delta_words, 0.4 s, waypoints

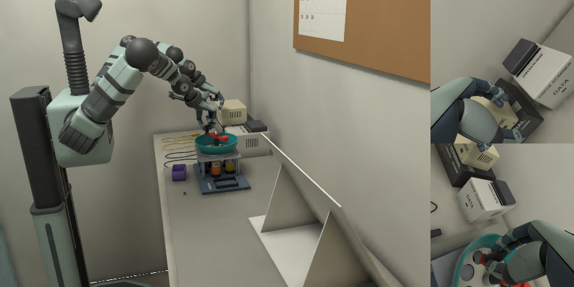R -51 429 1335, 1 100 0, 83 -1 55, 9, tips 13 29 103, 20 51 105, 5 50 104, -8 34 54. L -28 424 1589, 1 100 1, -99 1 -17, 45, tips 12 -10 105, 20 -68 105, 6 -68 105, -9 -34 55. Base. Camera 620, -2 35 94, 100 5 0

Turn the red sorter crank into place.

R left 10 near 20 ccw 7 close 9t501505499i500498499m500499499r500500496 L right 0 tipaway 0 open 1t500500500i500500500m500500500r500500499 B500499500
